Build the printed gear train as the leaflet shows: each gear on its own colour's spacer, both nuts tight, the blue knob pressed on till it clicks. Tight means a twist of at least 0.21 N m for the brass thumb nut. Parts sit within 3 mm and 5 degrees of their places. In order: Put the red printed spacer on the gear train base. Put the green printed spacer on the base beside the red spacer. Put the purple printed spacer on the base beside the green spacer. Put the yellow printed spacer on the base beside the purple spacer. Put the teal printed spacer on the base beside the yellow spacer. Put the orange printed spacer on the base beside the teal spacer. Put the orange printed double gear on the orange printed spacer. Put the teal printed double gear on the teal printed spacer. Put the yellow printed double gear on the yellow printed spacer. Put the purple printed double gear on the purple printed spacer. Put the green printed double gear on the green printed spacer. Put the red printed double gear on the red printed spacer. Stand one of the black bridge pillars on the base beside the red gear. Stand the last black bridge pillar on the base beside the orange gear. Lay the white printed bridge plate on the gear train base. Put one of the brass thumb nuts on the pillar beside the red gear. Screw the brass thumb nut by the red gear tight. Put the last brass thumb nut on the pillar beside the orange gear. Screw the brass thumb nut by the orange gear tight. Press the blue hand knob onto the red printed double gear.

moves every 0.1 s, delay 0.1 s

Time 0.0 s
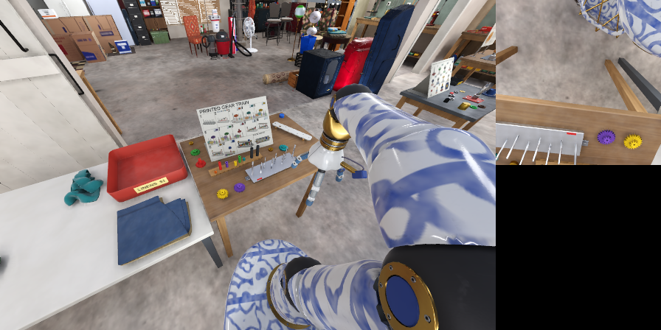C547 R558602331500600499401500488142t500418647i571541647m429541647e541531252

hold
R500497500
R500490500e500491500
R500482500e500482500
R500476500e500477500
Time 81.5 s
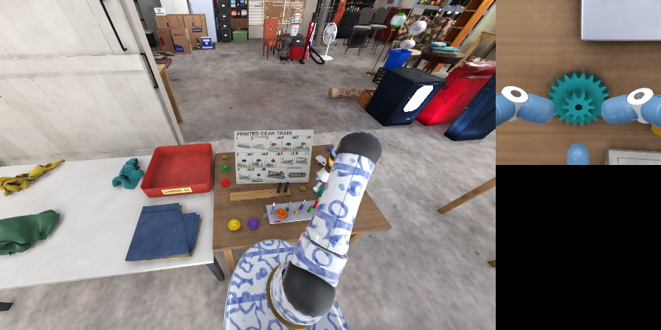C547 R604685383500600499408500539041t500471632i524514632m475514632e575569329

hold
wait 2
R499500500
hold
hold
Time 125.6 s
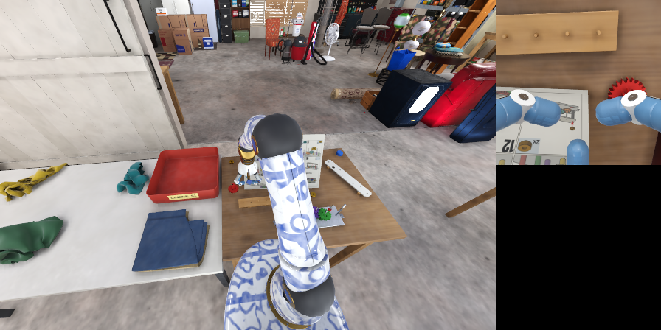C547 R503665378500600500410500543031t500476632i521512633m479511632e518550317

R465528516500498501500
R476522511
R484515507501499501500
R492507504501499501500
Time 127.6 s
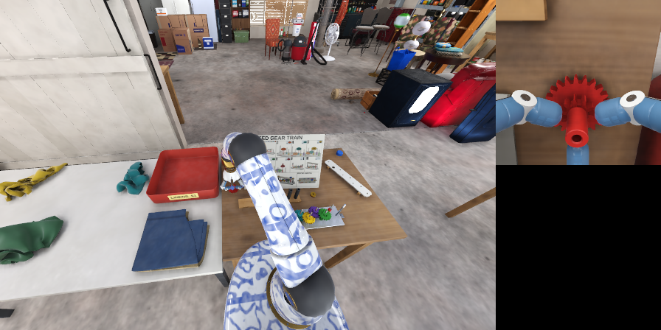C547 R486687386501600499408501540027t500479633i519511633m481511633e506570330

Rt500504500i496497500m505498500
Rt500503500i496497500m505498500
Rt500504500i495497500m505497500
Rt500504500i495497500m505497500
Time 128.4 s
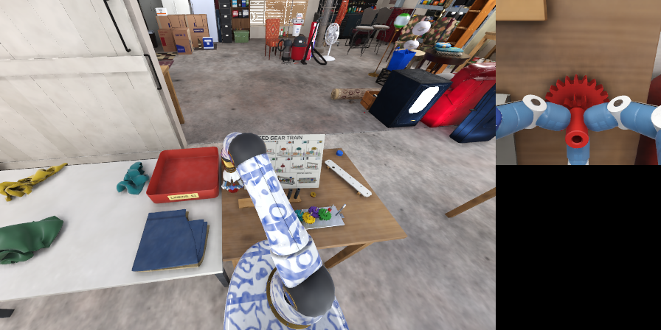C547 R486687386501600499408501540012t500485632i512506632m488507632e506570330

Ri489494492m511494492
hold
hold
R500495500500503500500
R500490499500505500500t500508496
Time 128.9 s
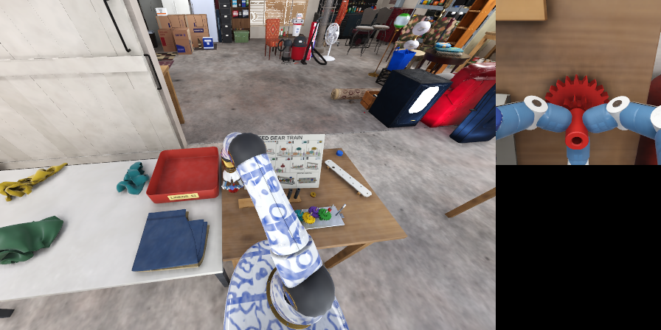C547 R486687386501600499408501540011t500485631i511506631m489506632e506569329

R498485496500506500500
R495482492500506500500
R493480485500506500500
R494480478500506500500
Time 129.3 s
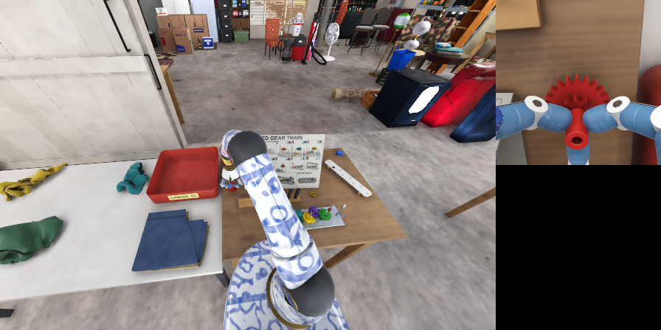C547 R485682384500600500412501547011t500486632i511506632m489507632e506566326

R501479472500507500500
R511479470499507500500
R527482474499506500500
R543486479499506500500
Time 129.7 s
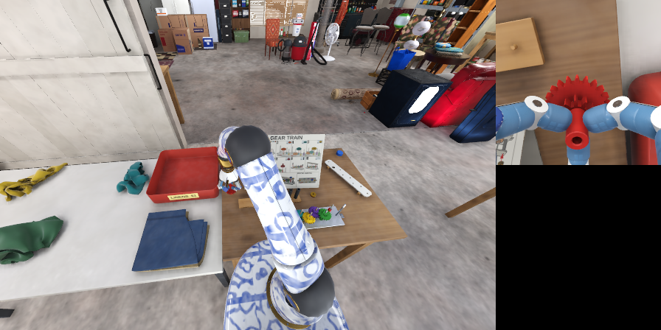C547 R485673373500600500417500556011t500486632i511506632m489507632e507555317

R555489484499506500500
R561491486499506499500
R563492487499506499500
R564491488500507499500
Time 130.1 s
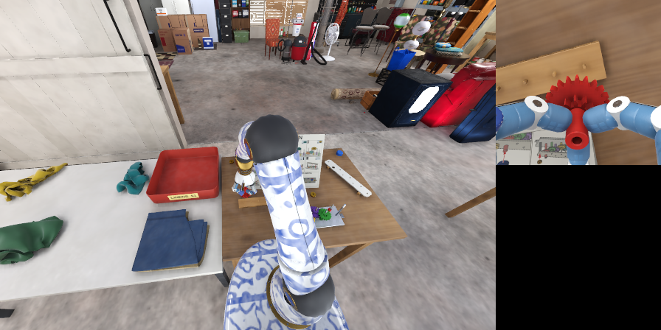C547 R506668366500600500422500563011t500486632i511506632m489507632e518546311

R564491488500507499500
R564492487499506499500
R563492487499506499500e522493492
R564491488499506499500e521494493
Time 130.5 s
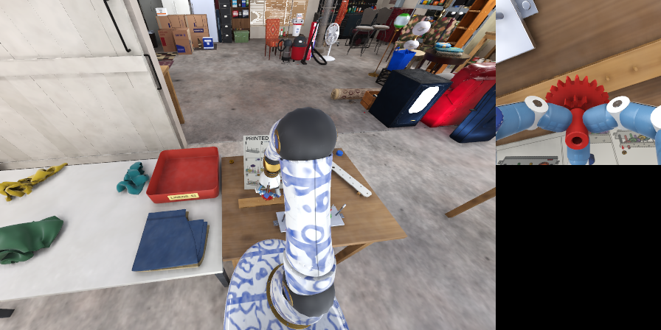C547 R533664360500600500428500570011t500486632i511506632m489507632e531541307

R563491488500506500500e521496494
R564492487500507499500
R564492487499507499500
R562491488499506499500
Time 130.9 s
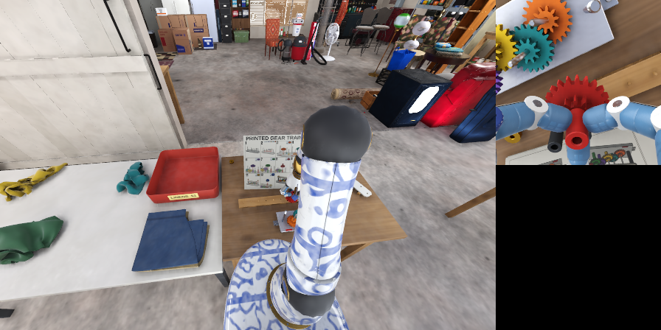C547 R560661355499600500435500576011t500486632i511506632m489507632e540538304

R563492488500506499500i489493492
R561493488500506499500
R556494488500507499500
R547497490500507499500
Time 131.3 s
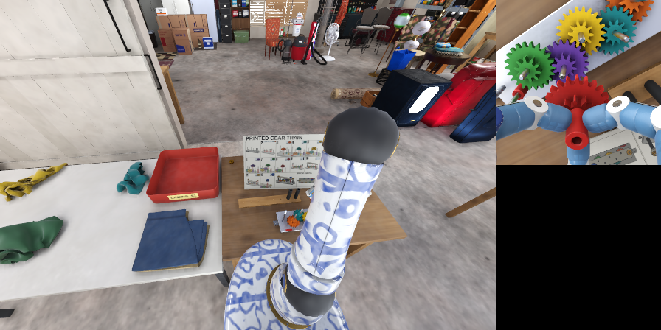C547 R587657350499600500443500582011t500486632i511506632m489507632e550539304

R533501493500506499500
R521503496500505499500
R510502498500504499500
R503501499
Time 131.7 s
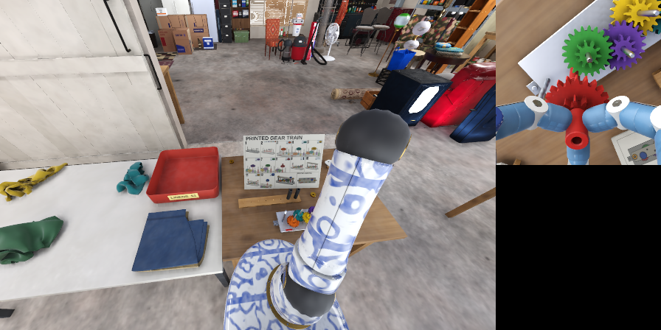C547 R602657347500600500450500587011t500486632i511506632m489506632e556541306

hold
hold
R500500500
R499502500500499500500
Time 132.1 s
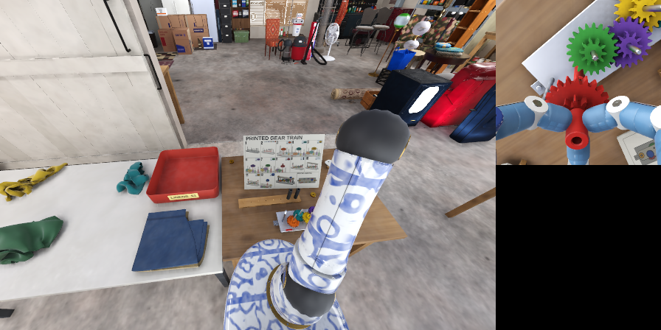C547 R603658347500600500452500588011t500486632i511506632m489506632e556541307

R498504500500498500500
R498505500500498500500
R499505500
R500505500500499500500
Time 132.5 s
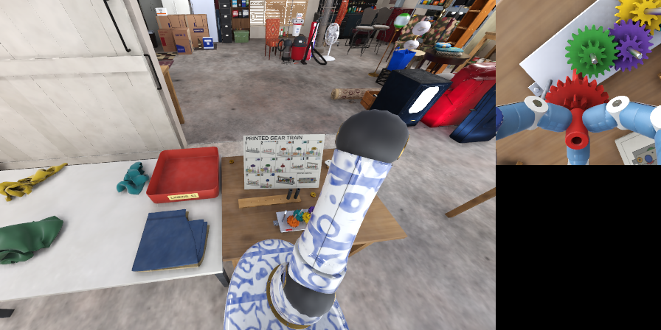C547 R602660347500600500450500587011t500486632i511506632m489506632e556542307

R500505500
R500505500
R500504500
hold
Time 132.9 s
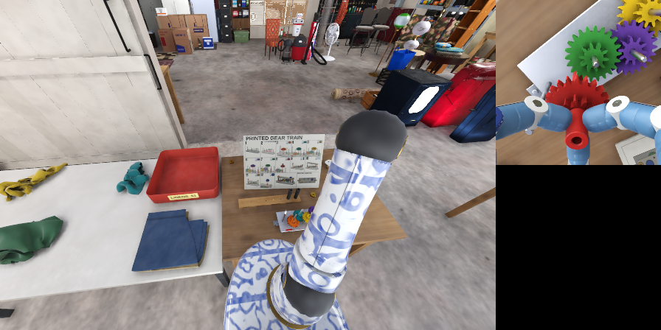C547 R602662347500600500449501586011t500486632i511506632m489507632e557543308

hold
R500500500
hold
R500503500
R500509500
R500513500
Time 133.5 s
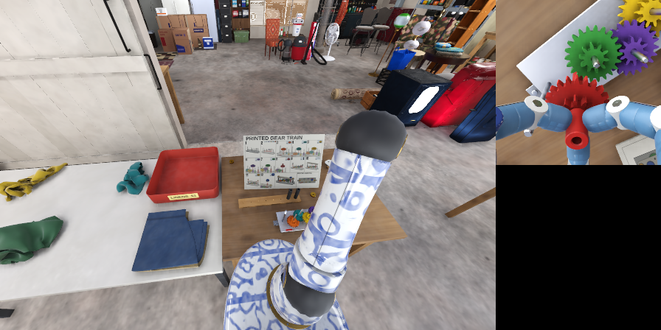C547 R602663347500600500449500586011t500486632i511506632m489507632e558543309

R500514500
R500513500
R500510500
R499505500
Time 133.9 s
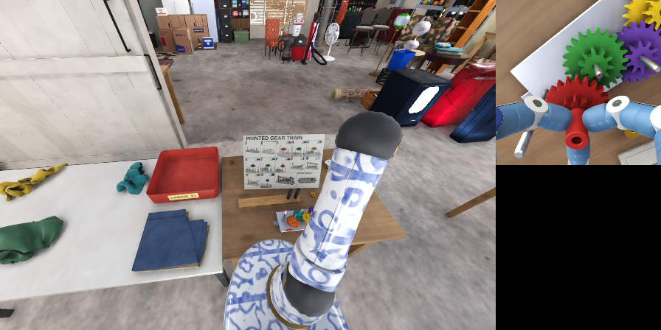C547 R602668347500600499449501586011t500486632i511506632m489506632e560546312

hold
R500500500
hold
hold
R500499500t500504497i495496496m506497496
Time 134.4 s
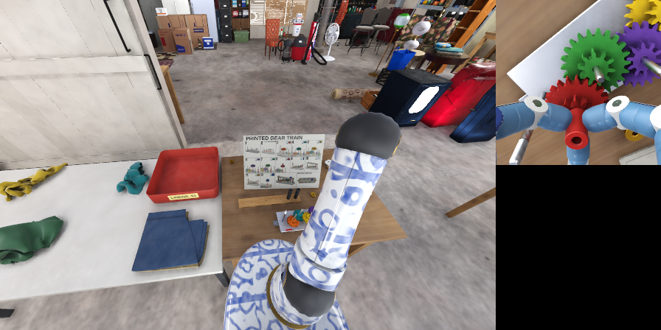C547 R602670347500600500449500586011t500486632i511506632m489506632e560546313

Rt500501500i499500500m501500500
R500498500t500499500i501501500m499500500
R500497500500499500500t500498500i501501500m499501500
R500494500500492500500t500498499i502501499m498501499
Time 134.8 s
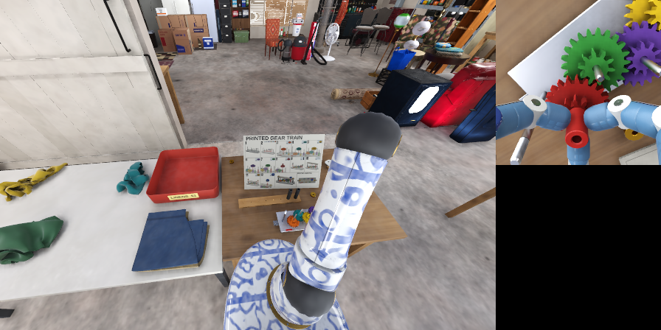C547 R602669347500600500449500586014t500484633i513507632m488507633e560546313

R500490500500485500500t500497499m498501499
R499485501500482500500t500493500i507504500m492504500
R496482503500481500500i507504501
R488485508500481500500
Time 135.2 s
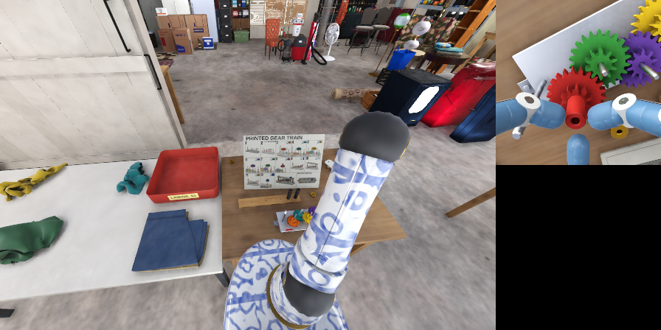C547 R602664347500600500432500573024t500478632i517509632m483510632e560544309

R478491515500481500500
R470496522499481500500i501501500
R466499526499482500500
R461500529500482501500e485503510
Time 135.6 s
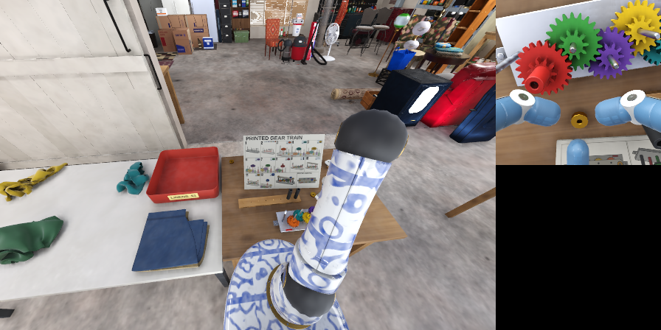C547 R592661354501600499414501551031t500476632i521511632m479512632e556542307

R457501531500481501500
R459506529500481500500
R466512525500482500500
R475514518501481501500
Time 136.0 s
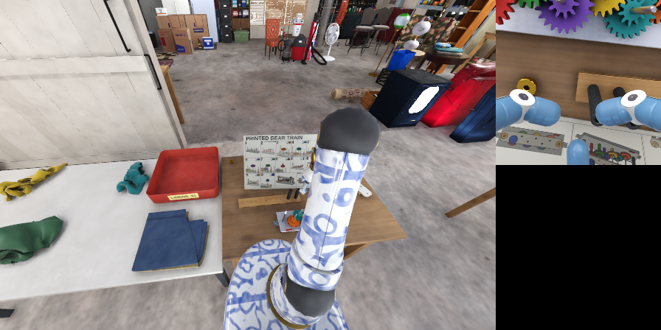C547 R575663366501600499403501526032t500476632i521512632m479512632e550544312

R484513511501482501500
R493508505501489500500
hold
hold
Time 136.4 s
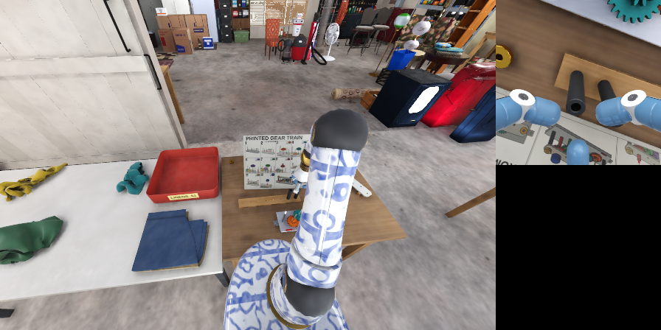C547 R569667371500600499400500505032t500476632i521512632m479512632e549547317

hold
R501505500
R501512500
R501516500
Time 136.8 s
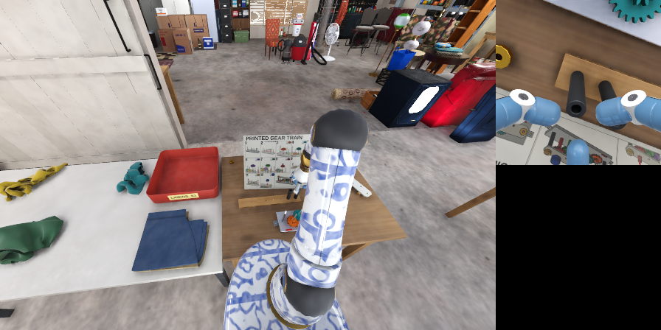C547 R569669371500600500400500505032t500476632i521512632m479512632e549547317

R500517500
R500514499
R500510499
hold
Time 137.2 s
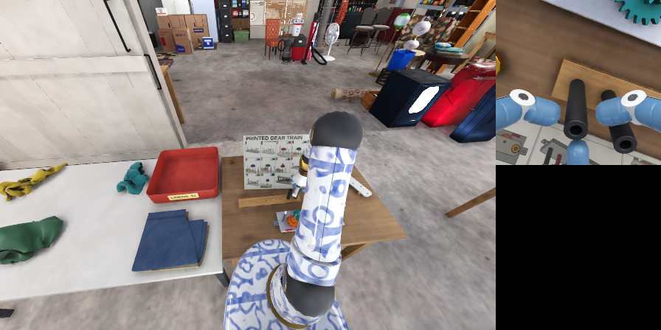C547 R569675370500600500400500506032t500476632i521512632m479512632e550550321

R500501500
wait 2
Rt500505500i496498500m504498500
hold
Rt500504500i496498500m504498500
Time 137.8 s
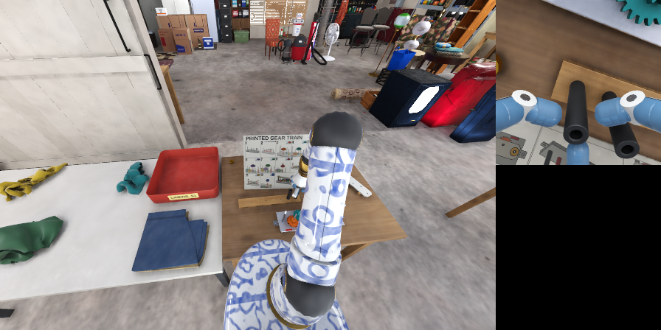C547 R569676371500600500400500506027t500479632i519511632m481511632e551551322

Rt500503500i496498500m504498500
Rt500503500i496498500m504498500
Rt500503500i496498500m504498500
Rt500504500i496498500m504498500
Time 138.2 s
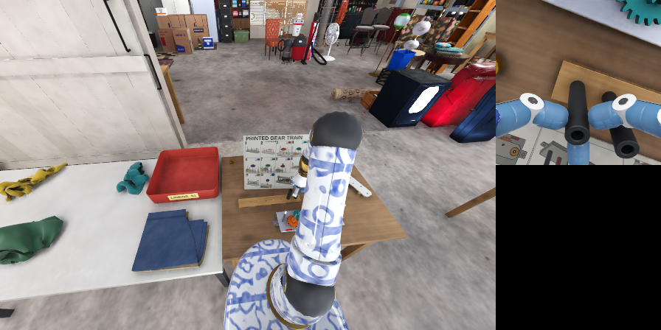C547 R569676371500600500400500506018t500483632i514508633m485508632e551551322

Rt500504500i496497500m502499500
Rt500501498i497498497m503498497
Rt500504496i493496494m508495494
Rt500506495i490494492m511494492
Rm510495493
